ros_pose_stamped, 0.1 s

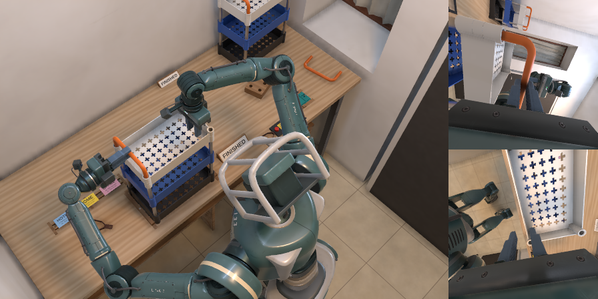R 384 -115 1131, 0 0 -100, 97 -26 0, 27. L 519 55 1105, -25 -97 1, 0 1 100, 13. Base. Camera -142 556 2317, 29 -47 -84, -84 -54 1
right_pose: {position: {x: 0.3842, y: -0.1151, z: 1.1314}, orientation: {x: -0.794, y: -0.608, z: -0.001, w: 0.001}}
right_gripper: {position: 0.0267}
left_pose: {position: {x: 0.5186, y: 0.0550, z: 1.1054}, orientation: {x: 0.697, y: -0.088, z: -0.089, w: 0.706}}
left_gripper: {position: 0.0126}
base: {forward: 0.0000, left: 0.0000, turn_left: 0.000}

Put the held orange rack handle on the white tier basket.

right_pose: {position: {x: 0.3843, y: -0.1151, z: 1.1313}, orientation: {x: -0.794, y: -0.608, z: -0.001, w: 0.001}}
left_pose: {position: {x: 0.5187, y: 0.0537, z: 1.1025}, orientation: {x: 0.700, y: -0.090, z: -0.087, w: 0.703}}
left_gripper: {position: 0.0000}
